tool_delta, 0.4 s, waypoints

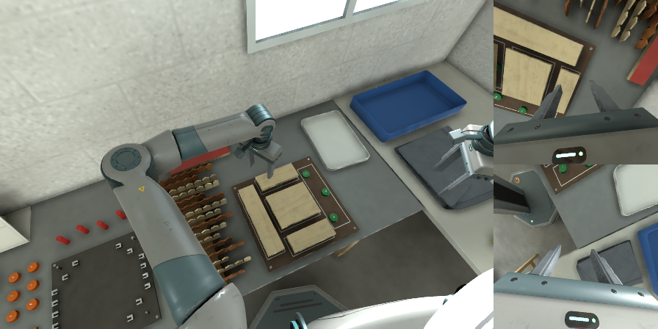R 537 663 353, 0 100 0, 21 0 98, 74. L 27 783 472, 3 100 3, -80 1 60, 70. Base. Camera 880, -2 85 53, 100 3 0

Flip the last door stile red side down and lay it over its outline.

R500500500500500500500 L512553493499497440500 B500500500
